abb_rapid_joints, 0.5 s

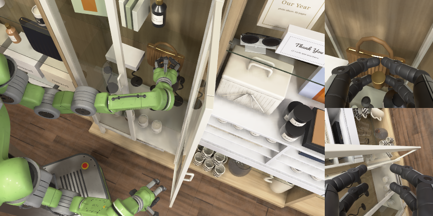R joints 35 -26 60 100 165 132 -95, 479 -317 980, 62 21 -76, -66 -39 -64, 38, tips 18 -27 147, 18 27 147, -18 27 147, -18 -27 146. L joints -28 43 56 15 69 124 -65, 693 133 1179, 43 81 -41, 88 -47 -1, 1, tips 18 11 143, 18 -6 142, -18 -18 146, -18 17 146. Torso joints 667. Camera 385 -517 2237, 18 39 -90, 93 -36 3
T_ROB_R: MoveAbsJ [35.2,-25.9,60.4,99.9,164.5,132.1,-94.5], vmax, fine, tool0;
T_ROB_R: g_MoveTo 37.8;
T_ROB_R: Set_thumb [18.4,-27.0,146.5];
T_ROB_R: Set_index [18.4,26.8,146.6];
T_ROB_R: Set_middle [-18.4,27.2,146.6];
T_ROB_R: Set_ring [-18.4,-27.3,146.5];
T_ROB_L: MoveAbsJ [-27.9,43.1,56.2,14.6,69.3,123.5,-65.2], vmax, fine, tool0;
T_ROB_L: g_MoveTo 0.6;
T_ROB_L: Set_thumb [18.4,10.6,143.4];
T_ROB_L: Set_index [18.4,-6.0,142.3];
T_ROB_L: Set_middle [-18.4,-17.9,146.0];
T_ROB_L: Set_ring [-18.4,17.1,145.8];
Set_torso [667.4];

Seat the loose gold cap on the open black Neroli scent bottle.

T_ROB_R: MoveAbsJ [35.3,-26.5,61.1,99.5,164.8,131.7,-94.4], vmax, fine, tool0;
T_ROB_R: g_MoveTo 37.9;
T_ROB_R: Set_thumb [18.4,-26.6,146.7];
T_ROB_R: Set_index [18.4,26.5,146.6];
T_ROB_R: Set_middle [-18.4,27.6,146.7];
T_ROB_R: Set_ring [-18.4,-27.9,146.5];
T_ROB_L: MoveAbsJ [-28.1,52.5,43.9,16.5,73.5,118.4,-62.2], vmax, fine, tool0;
T_ROB_L: Set_thumb [18.4,10.5,143.3];
T_ROB_L: Set_index [18.4,-6.1,142.4];
T_ROB_L: Set_middle [-18.4,-5.4,141.3];
T_ROB_L: Set_ring [-18.4,5.1,141.5];
